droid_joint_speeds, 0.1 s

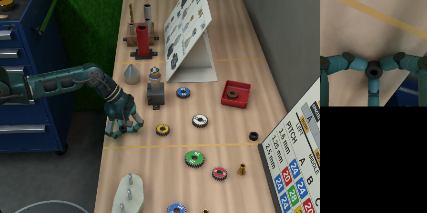R joints 3 -2 88 -25 -53 -140, 417 -56 -2, 0 0 -100, -82 57 0, 23, tips 0 -19 137, 17 10 137, -18 10 137. Torso joints 841. Base. Camera 182 -833 858, 32 66 -68, 89 -46 -3

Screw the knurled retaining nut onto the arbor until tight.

[0.00, 0.00, -0.01, -0.01, 0.01, 0.01, 0.95, 0.000, 0.033, -0.031, -0.043, -0.027, -0.033, 0.042, -0.027, -0.033, 0.000, 0.000, 0.000, 0.00]
